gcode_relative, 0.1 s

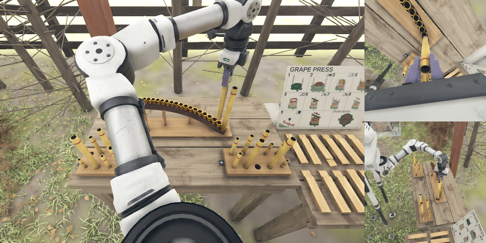R 745 -156 278, 1 -1 -100, 85 -53 1, 19. Base. Head 0 49. Camera 248 0 630, 66 0 -75, 0 -100 0

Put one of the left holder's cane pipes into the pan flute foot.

G91 G1 X-2.0 Y-3.4 Z-3.1 A0.0 B0.0 C0.0 S0.0
